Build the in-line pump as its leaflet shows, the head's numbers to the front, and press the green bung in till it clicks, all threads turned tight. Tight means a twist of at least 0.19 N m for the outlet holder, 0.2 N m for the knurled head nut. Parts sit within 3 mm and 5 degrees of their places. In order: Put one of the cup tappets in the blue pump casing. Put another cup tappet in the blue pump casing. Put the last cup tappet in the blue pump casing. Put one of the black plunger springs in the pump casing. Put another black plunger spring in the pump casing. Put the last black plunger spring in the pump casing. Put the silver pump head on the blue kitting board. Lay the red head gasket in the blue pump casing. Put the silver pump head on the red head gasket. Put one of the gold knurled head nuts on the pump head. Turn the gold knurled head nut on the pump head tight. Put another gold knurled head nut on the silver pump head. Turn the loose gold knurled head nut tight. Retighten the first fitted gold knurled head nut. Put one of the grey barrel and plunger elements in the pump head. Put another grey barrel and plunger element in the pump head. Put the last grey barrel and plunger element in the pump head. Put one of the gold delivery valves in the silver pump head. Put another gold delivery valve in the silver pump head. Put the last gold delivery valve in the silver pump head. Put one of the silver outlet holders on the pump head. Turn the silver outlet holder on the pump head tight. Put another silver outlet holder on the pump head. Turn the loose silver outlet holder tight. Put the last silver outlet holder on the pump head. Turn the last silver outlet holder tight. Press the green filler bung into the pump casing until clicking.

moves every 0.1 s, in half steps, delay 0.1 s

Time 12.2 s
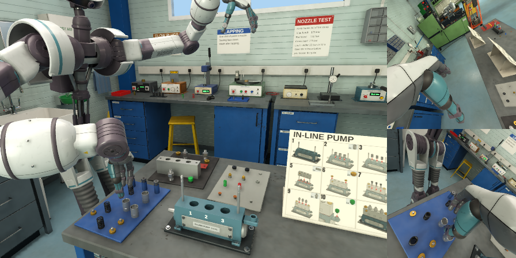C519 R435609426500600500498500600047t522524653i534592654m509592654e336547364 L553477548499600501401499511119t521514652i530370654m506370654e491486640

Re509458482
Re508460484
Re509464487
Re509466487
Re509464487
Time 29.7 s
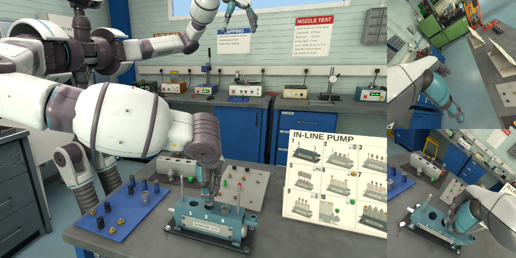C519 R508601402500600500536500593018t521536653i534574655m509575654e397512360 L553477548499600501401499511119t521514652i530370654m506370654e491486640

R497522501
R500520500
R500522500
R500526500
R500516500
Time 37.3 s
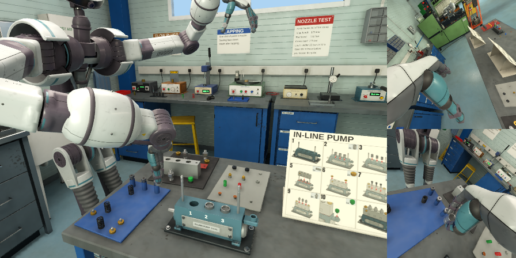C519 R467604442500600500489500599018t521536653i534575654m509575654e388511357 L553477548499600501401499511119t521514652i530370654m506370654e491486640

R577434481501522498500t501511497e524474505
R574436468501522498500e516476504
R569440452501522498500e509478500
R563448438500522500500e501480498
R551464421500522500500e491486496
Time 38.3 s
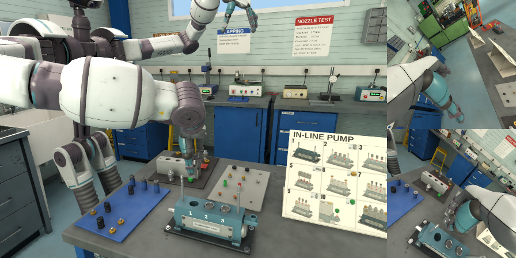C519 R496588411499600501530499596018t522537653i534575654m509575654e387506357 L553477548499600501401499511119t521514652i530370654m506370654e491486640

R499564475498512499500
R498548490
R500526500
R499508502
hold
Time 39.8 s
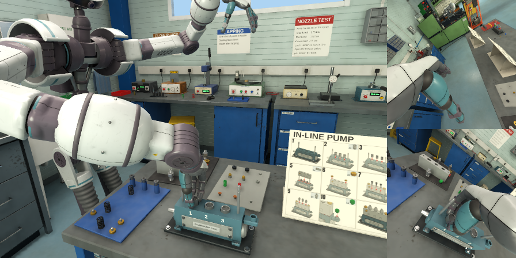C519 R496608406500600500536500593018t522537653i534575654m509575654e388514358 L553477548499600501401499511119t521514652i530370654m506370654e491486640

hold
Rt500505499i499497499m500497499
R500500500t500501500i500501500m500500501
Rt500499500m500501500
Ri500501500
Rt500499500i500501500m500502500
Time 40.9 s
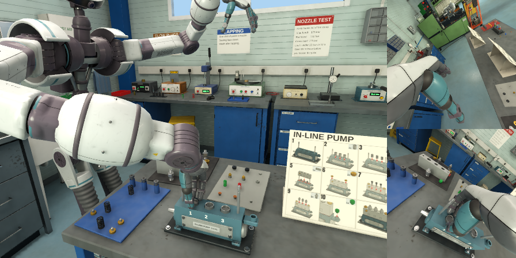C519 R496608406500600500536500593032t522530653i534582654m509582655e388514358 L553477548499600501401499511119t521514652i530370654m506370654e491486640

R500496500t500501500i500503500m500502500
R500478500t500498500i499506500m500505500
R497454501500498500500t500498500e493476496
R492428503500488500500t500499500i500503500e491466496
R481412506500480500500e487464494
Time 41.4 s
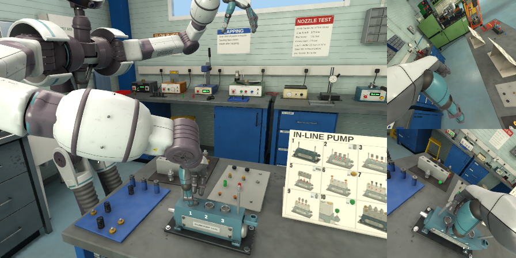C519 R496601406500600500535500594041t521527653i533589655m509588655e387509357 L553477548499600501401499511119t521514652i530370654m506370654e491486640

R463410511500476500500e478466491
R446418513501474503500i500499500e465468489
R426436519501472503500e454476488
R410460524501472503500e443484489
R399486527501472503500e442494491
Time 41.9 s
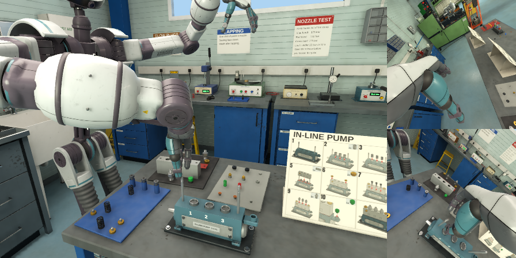C519 R484582409501600500514500599041t521527653i534589655m509589655e379503354 L553477548499600500401499511119t521514652i530370654m506370654e491486640

R396502528502472501500e437498493
R396522528501472503500e443506494
R402530527501472503500e448508496
R403540527501472503500e453512499
R404544526501472503500e455512500
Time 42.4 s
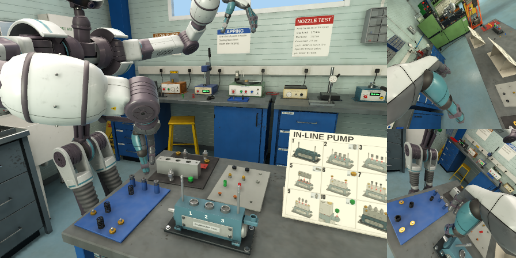C519 R455584417501600500486500599041t521527653i534588654m509589655e360503352 L553477548499600501401499511119t521514652i530370654m506370654e491486640

R407552525501472503500e460514500
R410556524501474503500e466514501
R415560522499474502500e472514502
R419566522499472502500e479516501
R427570519499474502500e490518502
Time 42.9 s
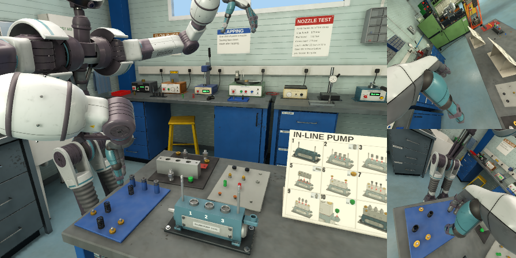C519 R432597422501600500464500593041t521527653i534588654m509589655e352506352 L553477548499600501401499511119t521514652i530370654m506370654e491486640

R437572518501476503500e499520502
R461562512502484501500e508516502
R481548506e508514502
R493526501
hold
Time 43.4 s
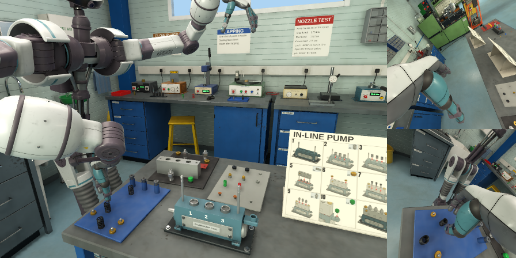C519 R419614426500600501449500586041t521527653i534588654m509589655e351511353 L553477548499600501401499511119t521514652i530370654m506370654e491486640

hold
hold
R500520500t500503500i500497500m500496500
R500538500t500505500i500495500m500495500
R501544498m500495500
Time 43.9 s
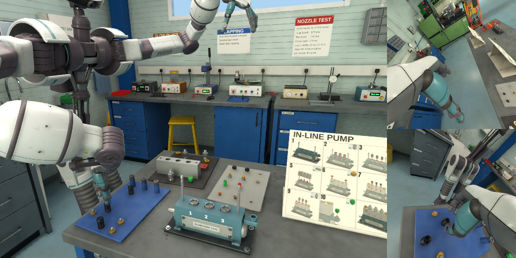C519 R418619426500600500449500586035t522530653i534586655m509585655e353513353 L553477548499600501401499511119t521514652i530370654m506370654e491486640

R501536498t500504500i500495500m500495500
R500522500t500504500i500495500m500495500
R499508502498498499500t500504500i500495500m500495500
Rt500504500i500495500m500495500
R500498500500500500500t500504500i500495500m500495500
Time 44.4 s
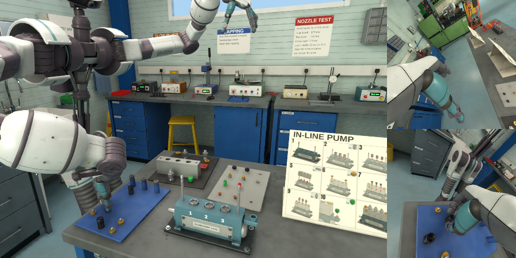C519 R419624425500600500448500585021t522536653i534578655m509578655e355515353 L553477548499600501401499511119t521514652i530370654m506370654e491486640

Rt500504500i500495500m500495500
R500500500t499504500i500495500m500495500
Rt499504500i500495500m500494500
Rt500501500i500499500m500499500
Rt501505498i499499499m500499498
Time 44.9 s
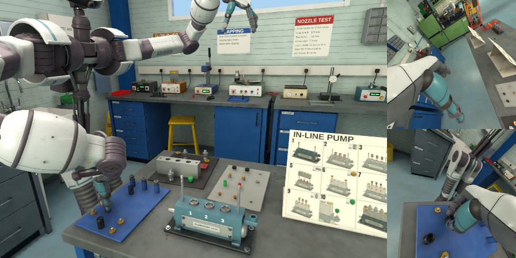C519 R419624426500600500448500586013t521539654i534572655m509572655e355515353 L553477548499600501401499511119t521514652i530370654m506370654e491486640

Rt501509497i499497498m500497497
Rt501510497i499496498
Rm500496499
Rt500508498
hold
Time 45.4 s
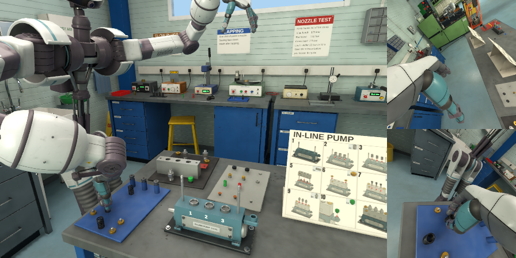C519 R419624425500600500448500586011t522541653i533573654m509572654e355515353 L553477548499600501401499511119t521514652i530370654m506370654e491486640

R500498500
R505486503
R516474508500502500500
R541468521500510500500
R567468531500518500500e549496500
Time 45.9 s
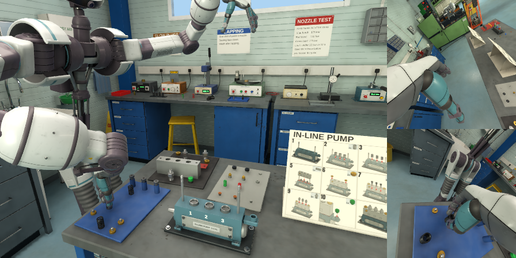C519 R423620428500600500451500587011t522541653i533573654m509572655e357514353 L553477548499600501401499511119t521514652i530370654m506370654e491486640

R588468533500522500500e566496502
R601468531500524500500
R605470526500524500500
R606472520501526498500
R608472507501526498500e561496508
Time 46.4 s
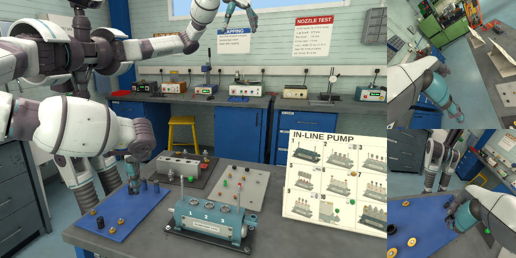C519 R449611436499600499471500596011t522541653i533573654m509572655e375515355 L553477548499600501401499511119t521514652i530370654m506370654e491486640

R608470499501526498500e558492509
R608472490501526498500e553494511
R606474482501526498500e548496511
R607474471499526497500e546494512
R602476462499524497500e541496512
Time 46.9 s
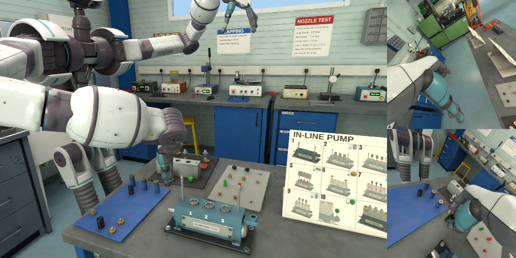C519 R478604433499600500495500600011t522541653i533573654m509572655e390513358 L553477548499600501401499511119t521514652i530370654m506370654e491486640

R599476451499524497500e537494512
R593480444501526498500e533496510
R589482435499526497500e529496510
R584484426499526497500e527498509
R579484419499526497500e524496510
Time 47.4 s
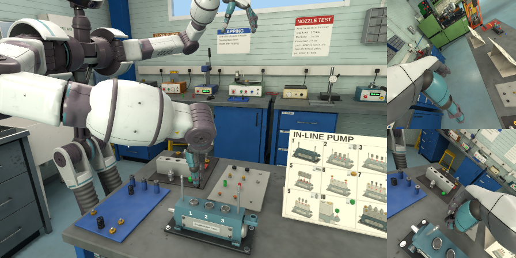C519 R504598418499600501518500598011t522541653i533573654m509572655e400512362 L553477548500600501401499511119t521514652i530370654m506370654e491486640

R569492416498526499500e524500510
R561496414498524499500e521502508
R549502421498520499500e519506507
R529512443e513508506
R514516469
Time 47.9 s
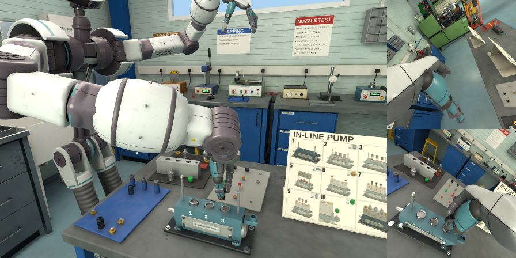C519 R518597400499600501536499593011t522541653i533573654m509572655e406513364 L553477548499600501401499511119t521514652i530370654m506370654e491486640

R504514488
Rm500495498
hold
hold
R499510497
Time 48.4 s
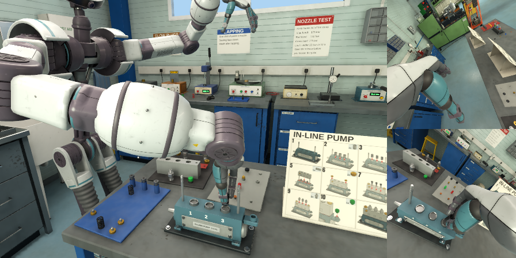C519 R519599397500600500536500593011t522541653i533573654m509572655e407514365 L553477548499600501401499511119t521514652i530370654m506370654e491486640

R502516496
R501518498
R500516500
R500514500
R500510500
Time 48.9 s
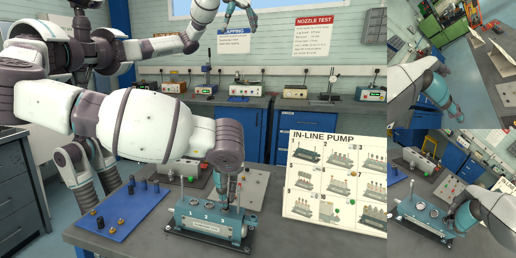C519 R520603397500600500536500593011t522541653i533573654m509572655e408516365 L553477548499600501401499511119t521514652i530370654m506370654e491486640

R500506500
hold
hold
Rt500504499i500498500m500498499
R500500500t500501500i500500501m500499500
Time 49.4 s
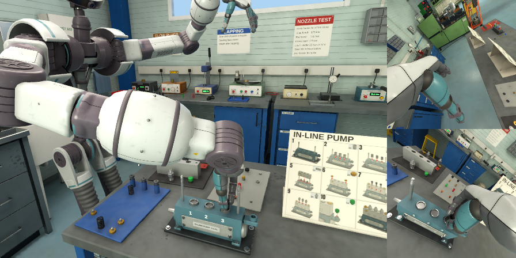C519 R520604397500600500536500593011t522541653i533573654m509572654e408517366 L553477548499600501401499511119t521514652i530370654m506370654e491486640

Rt500499500i500501500m500501500
Rm500501500
Rt500499500i500501499m500501500
Ri500502500m500502500
Rt500495500i500506500m500506500
Rt500494500i500506500m500508500
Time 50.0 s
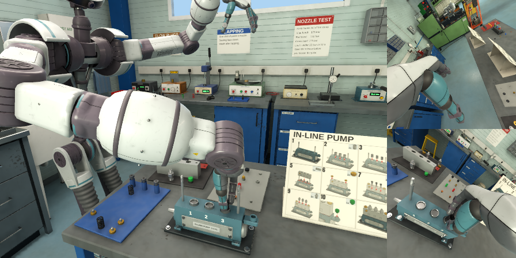C519 R520604397500600500536500593016t522538653i534575654m509574655e408517366 L553477548499600501401499511119t521514652i530370654m506370654e491486640

Rt500496500
Rt499500500
R500496500t499500500i500502500
R500480500t500497500i500505500m500504500
R496462498t500493500i500508500m500507500e490476493
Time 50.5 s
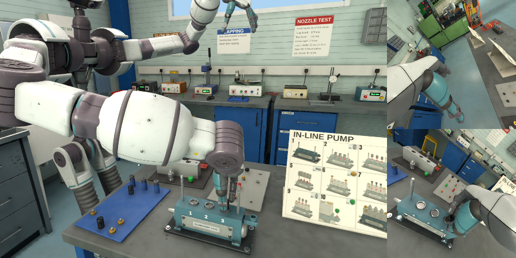C519 R520604397500600500536500593027t521534653i534581654m509582655e408517366 L553477548499600501401499511119t521514652i530370654m506370654e491486640

R477448493500492500500e478470487
R454446486500484500500e462472481
R429458480500478500500e447480476
R411472477502476501500e435484474
R399488478502476501500e428490475
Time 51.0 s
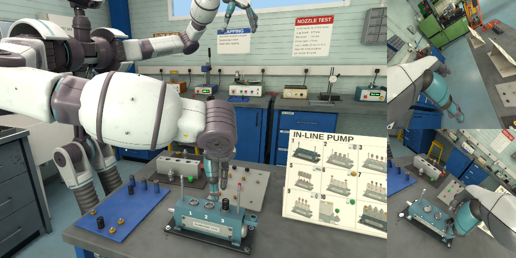C519 R511592394501600499527500596041t521527653i534589654m510589655e400510361 L553477548499600500401499511119t521514652i530370654m506370654e491486640

R396496484502474501500e427492477
R395504490501474503500e429496480
R394510496500474504500e432498484
R397512500501474503500e432496488
R396516506501474503500e433498491
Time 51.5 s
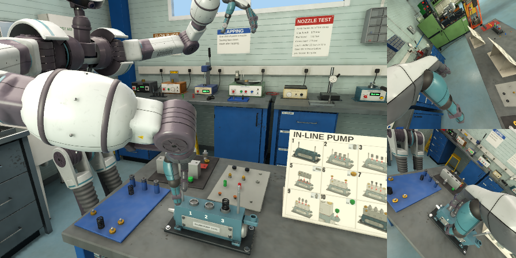C519 R483591390501600500504500600041t521527653i534589654m510589655e379508355 L553477548499600501401499511119t521514652i530370654m506370654e491486640

R396522510501474503500e435500492
R399526514501474503500e434502494
R402526518501474503500e439502496
R403526523501474503500e438500498
R403532527501474503500e445500499
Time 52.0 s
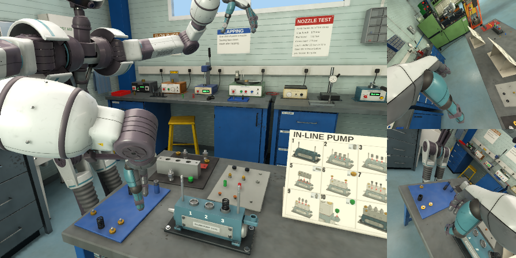C519 R456596392501600500480501598041t521527653i534589654m510589655e361508352 L553477548499600501401499511119t521514652i530370654m506370654e491486640

R403534532501474503500e448502501
R409534535501474503500e452502503
R412538536501476503500e458502503
R419544540501476503500
R429546538501478503500
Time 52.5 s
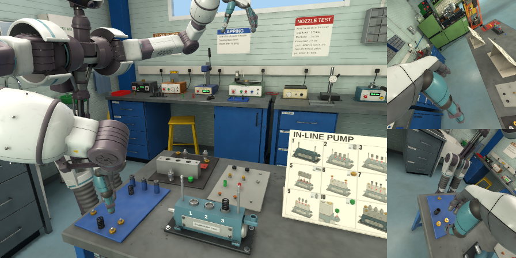C519 R429607401500600500456500590041t521527653i534589654m510589655e346509353 L553477548499600501401499511119t521514652i530370654m506370654e491486640

R455540527500486500500
R480534512
R494520504
R497506501
R500500500
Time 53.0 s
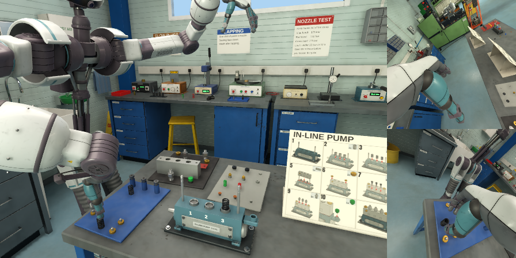C519 R420615406500600500448500586041t521527653i534589654m510589655e344511353 L553477548499600501401499511119t521514652i530370654m506370654e491486640

hold
R500504500t500503500i500499500m500497499
R500520500t500506500i500496500m500494499
R500536500m500495500
R500542500t500505500i500496500m500496500
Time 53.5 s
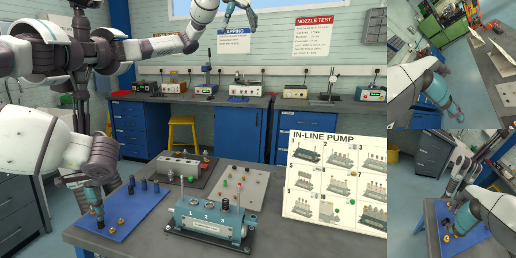C519 R420619406500600500448500586032t521532653i534586654m509584654e346512353 L553477548499600501401499511119t521514652i530370654m506370654e491486640

R502538501500500500500t500504500i500496500m500496500
R500524500t500504500i500496500m500495500
Rt500504500i500496500m500495500
Rt500504500i500496500m500495500
Rt500504500i500496500m500495500
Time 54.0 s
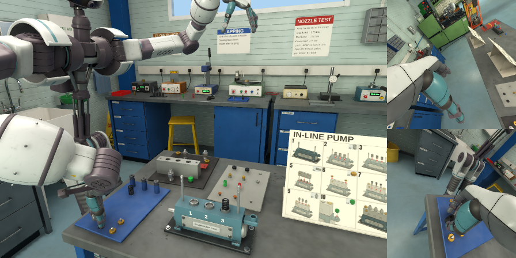C519 R420625406500600500448500586021t521537653i534580654m509577654e348514353 L553477548499600501401499511119t521514652i530370654m506370654e491486640

Rt500504500i500496500m500495500
Rt500504500i500496500m500495500
Rt500499500i500496500m499500500
Ri500496500
Ri500495500
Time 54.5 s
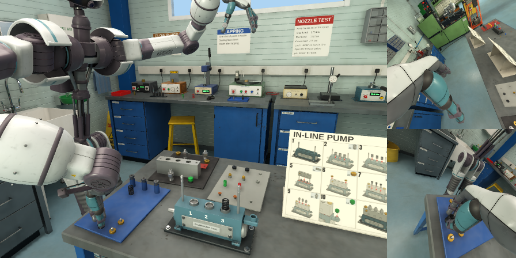C519 R420624406500600500448500586015t521539654i534574655m509574655e348514353 L553477548499600501401499511119t521514652i530370654m506370654e491486640

Rt500504499i499500500m500498499
Rt501508498i499500499m500497499
Rt501507498
Ri500498499
Rt500505499i500497499m500496499
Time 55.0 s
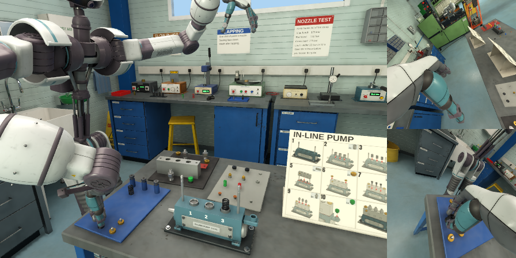C519 R420624406500600500448500586012t522541653i533574654m509573654e348514353 L553477548499600501401499511119t521514652i530370654m506370654e491486640

R500496500t500506499
R504482497e499488497
R509466491500504500500
R528456471500512500500
R547452452500520500500
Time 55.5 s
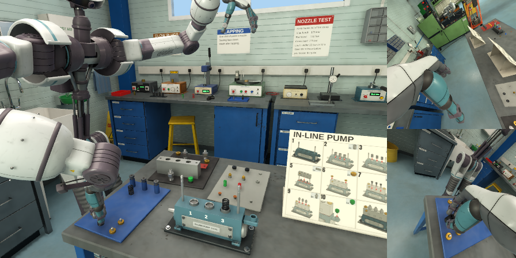C519 R422620404500600500450500587012t522541653i534574654m509573655e347512353 L553477548499600501401499511119t521514652i530370654m506370654e491486640

R563454442500526500500
R574460441502528501500t500507498m500496498
R583464446500528500500t500506498e538492497
R590468451498528499500t500507498e546492498
R594468460498528499500t500506499e550498498
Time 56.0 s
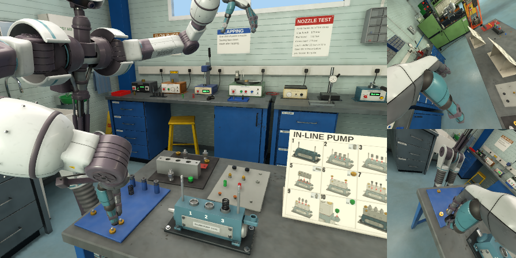C519 R441608390500600500473500596012t522541653i534574654m509573654e351510352 L553477548499600501401499511119t521514652i530370654m506370654e491486640

R596470470500528500500e554500500
R597476481500528500500t500508498i499497499e560504501
R603474487499528497500t500509497i499496499m500495498e561500504
R604478499499528497500e562502506
R603480509498528499500e563502507
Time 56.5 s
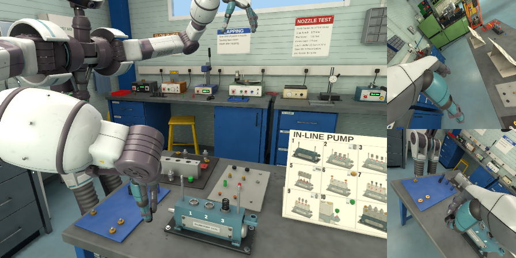C519 R471600384499600501502499600011t522541653i533573654m509573654e370510353 L553477548499600501401499511119t521514652i530370654m506370654e491486640

R601484522498528499500t500508498m499495498e564502510
R599488530499528497500e563502512
R598488541499528497500e561500513
R592494549499526497500e560502514
R581500552499524497500e554504514
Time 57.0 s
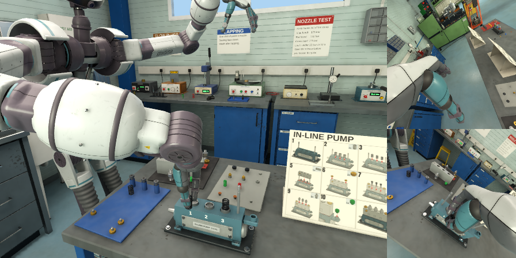C519 R497597394499600501527500596011t522541653i533573654m509573654e388510357 L553477548499600501401499511119t521514652i530370654m506370654e491486640

R568502548499520497500e545502514
R541516534499512497500
R520520519
R504516509
Rt500505499i500498500m500497499
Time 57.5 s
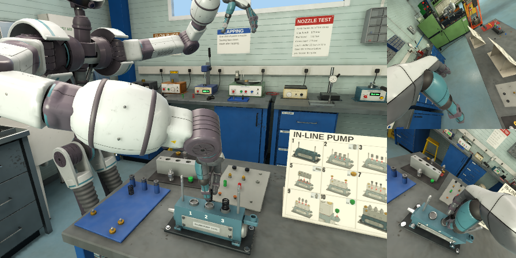C519 R508599401500600500536500593011t522541653i533573654m509573654e396511360 L553477548499600501401499511119t521514652i530370654m506370654e491486640

hold
hold
R498508499502500496500m500496498
R499516497504500493500
R497518496
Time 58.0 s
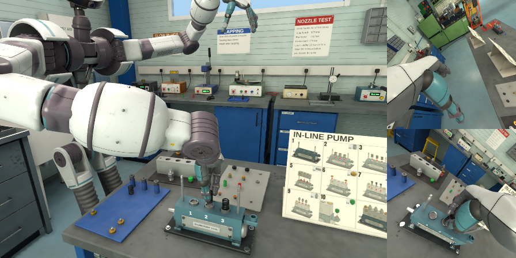C519 R508600401502600501536498593012t522541653i534573655m509573654e395512360 L553477548499600501401499511119t521514652i530370654m506370654e491486640

R499516497502500496500
R500512500
R499512502
R499508502
hold
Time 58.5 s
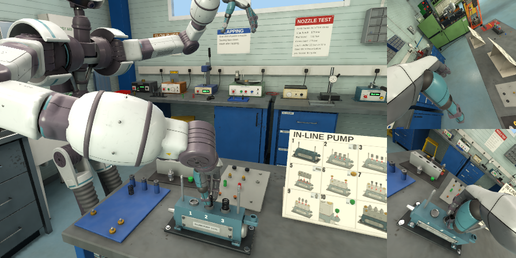C519 R507604401504600502536496593012t522541653i534573655m509572654e394515360 L553477548499600501401499511119t521514652i530370654m506370654e491486640

hold
R500500500t500505499m500498499
Rt500502500i500499500m500499500
Rt500499500i500501500m500501500
hold
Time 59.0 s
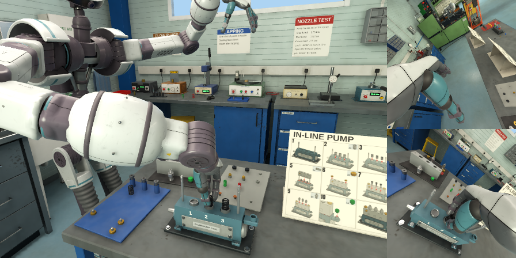C519 R507604401504600502536496593013t521540654i534573655m509573655e394516360 L553477548499600501401499511119t521514652i530370654m506370654e491486640

R500500500t500499500i500501500
Rt500499500i500502500m500501500
Rt500497500i500503500m500503500
Rt500494500i500507500m500508500
Rt500496500m500506500
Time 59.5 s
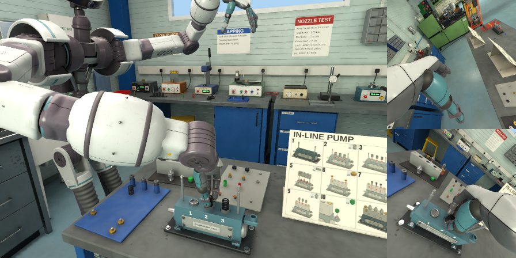C519 R507604401504600502536496593019t521537654i534577655m509576654e394516360 L553477548499600501401499511119t521514652i530370654m506370654e491486640

Ri500503500
R500496500t500501500
R499480502t500497500i500503500m500503500
R497462510502496501500t500494500i500507500m500507500
R495456533502484501500t500493500i500507500m500507500e509478500
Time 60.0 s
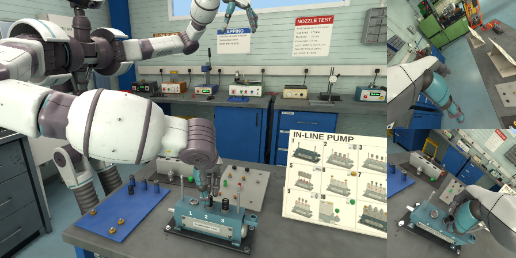C519 R507600402504600503535496594032t521532654i534584655m509584654e393514359 L553477548499600501401499511119t521514652i530370654m506370654e491486640

R489462557499472502500e522478505
R483474574499466502500e525488508
R476484580499462502500e527496509
R469494579499462502500e527498509
R463500578499462502500e524502510
